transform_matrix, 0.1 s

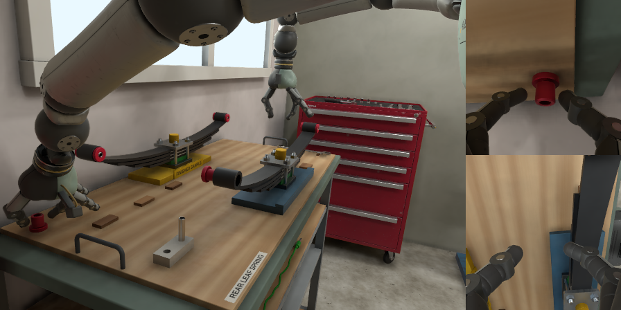R 554 -474 188, -1 0 -100, -100 0 1, 44, tips 0 -32 145, 23 98 133, 0 30 147, -23 102 129. L 809 223 41, 54 -13 -83, 25 97 1, 33, tips 0 26 145, 23 -102 129, 0 -25 146, -23 -101 131. Base. Camera 226 620 343, 40 -88 -26, -91 -42 5
right matrix: 0.004 -1.000 -0.007 0.554 -1.000 -0.004 -0.002 -0.474 0.002 0.007 -1.000 0.188; gripper: 0.044; thumb: 0.000 -0.032 0.145; index: 0.023 0.098 0.133; middle: 0.000 0.030 0.147; ring: -0.023 0.102 0.129
left matrix: -0.802 0.254 0.540 0.809 0.216 0.967 -0.134 0.223 -0.557 0.009 -0.831 0.041; gripper: 0.033; thumb: 0.000 0.026 0.145; index: 0.023 -0.102 0.129; middle: 0.000 -0.025 0.146; ring: -0.023 -0.101 0.131
base: 0.000 0.000 0.000

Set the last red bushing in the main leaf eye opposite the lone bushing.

right index: 0.023 0.102 0.129
left matrix: -0.802 0.253 0.541 0.810 0.215 0.967 -0.134 0.223 -0.557 0.009 -0.830 0.041; gripper: 0.025; thumb: 0.000 0.022 0.145; middle: 0.000 -0.021 0.146; ring: -0.023 -0.103 0.129
